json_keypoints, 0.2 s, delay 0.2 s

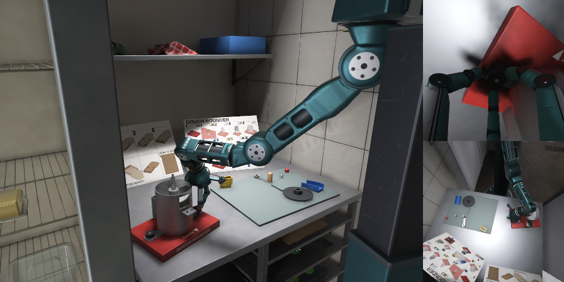R 435 346 54, -7 12 -99, -52 84 14, 41, tips 0 -28 152, 26 15 153, -25 14 152. Base. Camera -501 547 601, 92 -26 -29, -27 -96 -1
{"arm": {"points": [443.5, 331.9, 172.8, 451.0, 320.5, 49.8, 419.4, 371.7, 58.1], "thumb": [0.0, -28.2, 152.4], "index": [25.5, 14.7, 152.6], "middle": [-24.5, 14.2, 152.4]}, "base": [0.0, 0.0, 0.000]}

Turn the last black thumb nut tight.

{"arm": {"points": [444.1, 318.3, 173.0, 451.3, 307.3, 50.0, 420.2, 358.1, 58.4], "thumb": [0.0, -28.0, 152.6], "index": [24.6, 14.6, 152.6], "middle": [-24.6, 13.7, 152.5]}}
